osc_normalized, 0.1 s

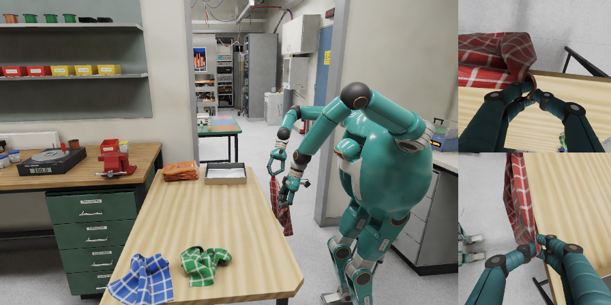R 459 -137 106, 33 47 -82, 94 -21 27, 0, tips 0 -1 141, 12 6 145, -12 3 144. L 493 147 87, 27 -5 -96, -2 100 -6, 0, tips 0 3 141, 12 -8 145, -12 -4 145. Base. Camera 820 1114 668, -9 -94 -32, -99 10 -2

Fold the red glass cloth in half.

[0.074, 0.001, -0.016, 0.000, 0.000, 0.000, 1.00, 0.000, 0.000, 0.000, 0.000, 0.000, 0.000, 0.000, 0.000, 0.000, 0.078, 0.000, -0.018, 0.000, 0.000, 0.000, 1.00, 0.000, 0.000, 0.000, 0.000, 0.000, 0.000, 0.000, 0.000, 0.000, 0.000, 0.000, 0.000]
